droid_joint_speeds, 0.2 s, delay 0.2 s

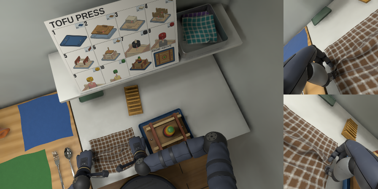R joints 52 30 -103 107 9 -79 104, 434 -80 14, 1 0 -100, 99 -12 1, 4, tips 15 34 123, 16 62 124, 6 44 66, -10 41 59, -21 41 54. L joints 25 42 -64 107 10 -57 61, 460 138 13, 0 -6 -100, -99 16 -1, 1, tips 15 -36 123, 16 -61 124, 7 -44 66, -10 -41 59, -21 -40 53. Torso joints 794. Base. Camera 350 -78 1180, 27 -12 -96, -38 -92 1

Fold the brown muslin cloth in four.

[0.00, 0.00, 0.00, 0.00, 0.00, 0.00, 0.00, 0.86, 0.000, -0.016, 0.001, -0.005, 0.013, 0.001, 0.000, 0.000, 0.008, -0.001, 0.000, 0.009, 0.003, -0.009, 0.013, 0.00, 0.00, 0.00, 0.00, 0.00, 0.00, 0.00, 0.87, 0.000, 0.019, 0.002, -0.001, -0.007, 0.001, -0.005, 0.001, 0.028, -0.001, 0.004, 0.020, 0.004, 0.008, 0.014, 0.000, 0.000, 0.000, 0.00]
